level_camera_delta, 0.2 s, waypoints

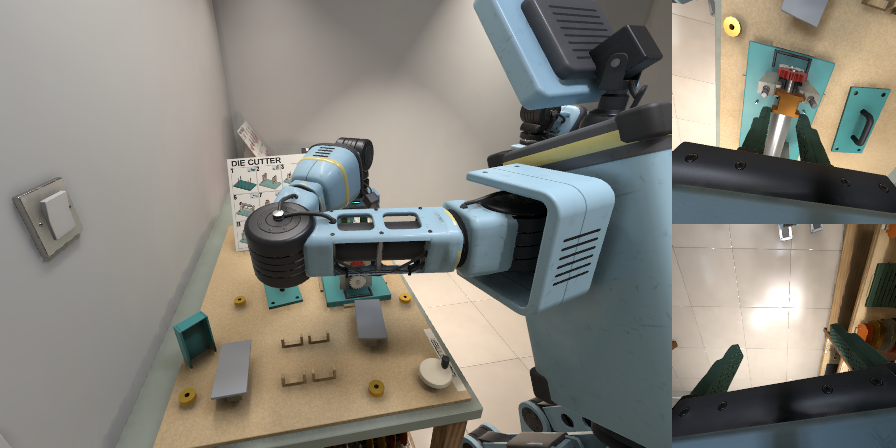R 543 318 888, 0 100 0, -92 0 -39, 110. L 33 368 674, 0 100 0, -99 0 -16, 33. Base. Camera 1359, -1 43 90, 100 3 0

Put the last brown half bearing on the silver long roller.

R500500500 L500507499500500500487 B500500500
